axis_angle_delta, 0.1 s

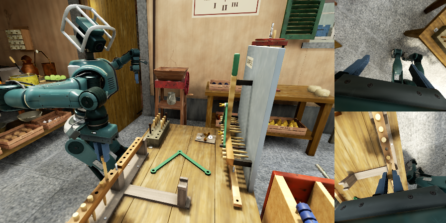R 121 -590 210, 0 0 -100, -88 47 0, 14. L 298 279 294, 0 0 -100, 0 -100 0, 110. Base. Camera 223 -1120 571, 21 91 -37, 97 -23 -1

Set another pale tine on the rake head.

right position: 0.0 0.0 -1.8; rotation: -0.33 -0.33 0.88 0.1; gripper: 0.0
left position: 0.0 0.0 0.0
base: 0.0 0.0 0.0
